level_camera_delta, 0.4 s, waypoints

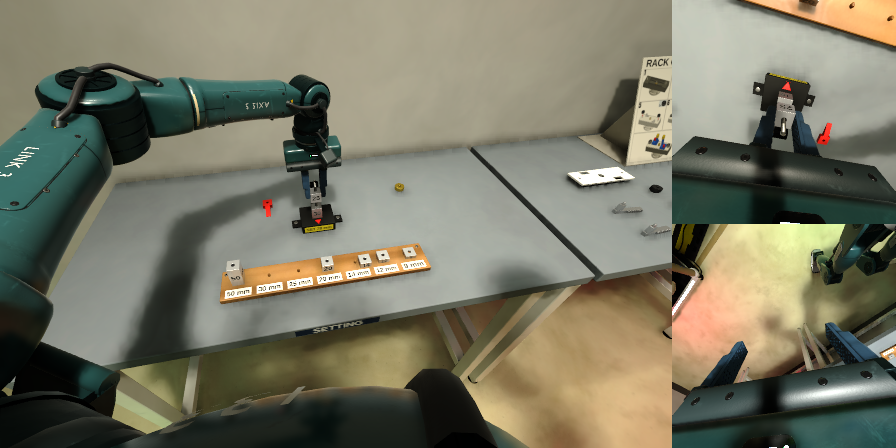R 489 140 -128, 0 100 0, -95 0 30, 110. L -47 404 517, 1 100 0, -98 1 -19, 23. Base. Head 18 44. Camera 501, 0 70 71, 100 0 0

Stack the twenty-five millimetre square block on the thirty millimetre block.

R500500500 L500519500500500500477 B500500500 E499500
